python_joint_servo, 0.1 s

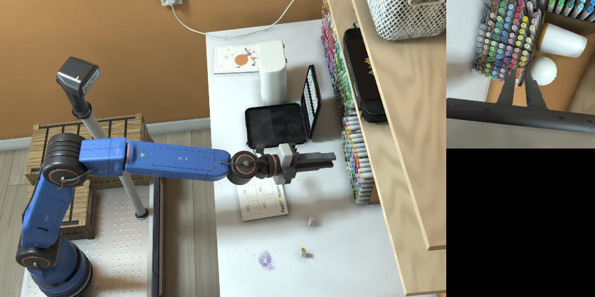R joints -88 24 83 -72 -11 153, 259 947 186, -15 96 -24, -15 22 96, 21. Camera 1151 712 1544, -58 -5 -81, 6 99 -10
arm.servo_j([-1.534, 0.422, 1.455, -1.264, -0.190, 2.668])
arm.gripper.move(0.021)

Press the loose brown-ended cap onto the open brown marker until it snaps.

arm.servo_j([-1.550, 0.381, 1.496, -1.209, -0.021, 2.819])
